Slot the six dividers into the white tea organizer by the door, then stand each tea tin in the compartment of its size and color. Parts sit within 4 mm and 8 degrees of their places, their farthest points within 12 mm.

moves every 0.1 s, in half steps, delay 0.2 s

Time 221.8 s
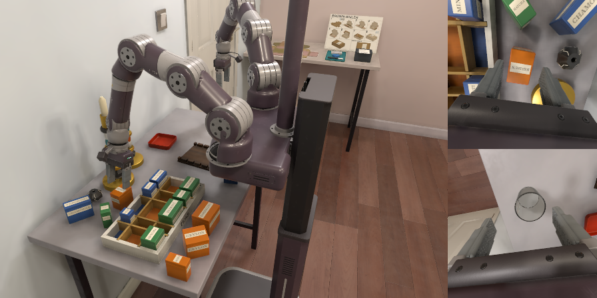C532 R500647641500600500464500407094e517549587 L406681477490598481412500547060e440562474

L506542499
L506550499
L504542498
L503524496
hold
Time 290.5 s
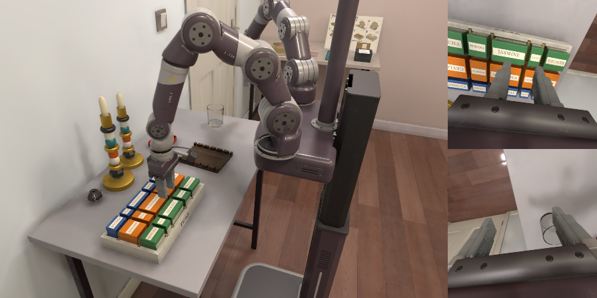C532 R533647648500600500464500407094e551549594 L455662444501600500466501406038e484541446

hold
hold
hold
hold
hold
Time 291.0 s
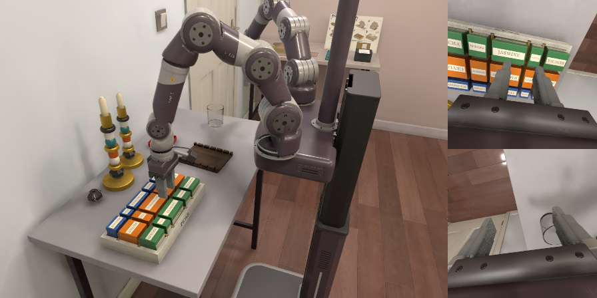C532 R533647648500600500464500407094e551549594 L455662444501600500466501406038e484541446

done
